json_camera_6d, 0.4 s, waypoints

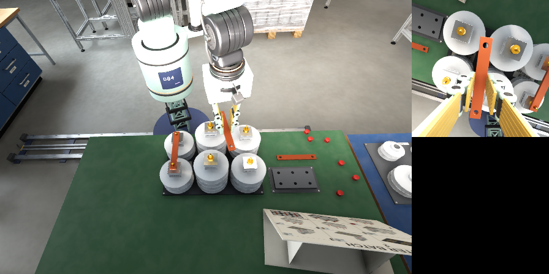R 72 -38 726, 7 57 82, -98 19 -5, 23. Base. Camera 852, -6 -57 -82
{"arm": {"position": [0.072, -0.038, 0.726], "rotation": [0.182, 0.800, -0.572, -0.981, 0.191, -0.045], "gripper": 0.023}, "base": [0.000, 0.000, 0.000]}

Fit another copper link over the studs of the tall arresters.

{"arm": {"position": [0.018, -0.027, 0.720], "rotation": [0.007, 0.820, -0.572, -0.999, 0.037, 0.039], "gripper": 0.000}, "base": [0.000, 0.000, 0.000]}
